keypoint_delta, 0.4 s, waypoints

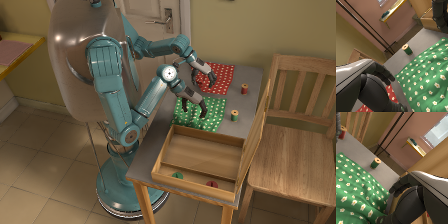R 43 896 880, 0 100 0, 91 0 -42, 58, tips 15 10 124, 21 83 126, 4 84 125. L 97 896 1061, 0 100 0, -96 0 28, 58, tips 15 -10 124, 21 -83 126, 4 -84 125. Base. Camera 993, -5 71 70, 100 7 0

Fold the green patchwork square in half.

R500569488504501498495501500t500500500i500500500m500499500 L502570487503500498494500500t500500500i500500500m500501500 B500500500
